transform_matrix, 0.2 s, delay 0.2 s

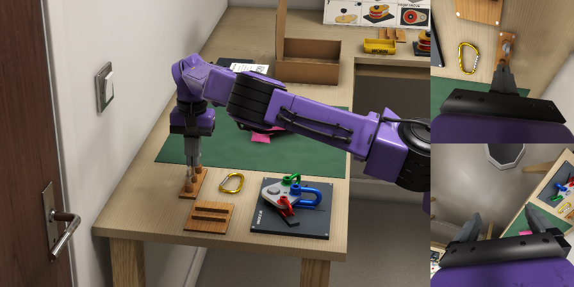R 345 -99 352, 0 0 -100, 0 100 0, 94. L 621 394 66, 0 0 -100, 62 78 0, 4. Camera -700 1032 839, 79 -42 -45, -47 -88 0
right matrix: -1.000 0.001 0.000 0.345 0.001 1.000 0.000 -0.099 0.000 0.000 -1.000 0.352; gripper: 0.094
left matrix: -0.782 0.623 -0.001 0.621 0.623 0.782 0.001 0.394 0.001 0.000 -1.000 0.066; gripper: 0.004

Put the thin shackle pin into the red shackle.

right matrix: -1.000 0.002 0.000 0.345 0.002 1.000 0.000 -0.099 0.000 0.000 -1.000 0.352
left matrix: -0.906 0.423 -0.012 0.574 0.423 0.906 0.018 0.370 0.018 0.011 -1.000 0.123; gripper: 0.000
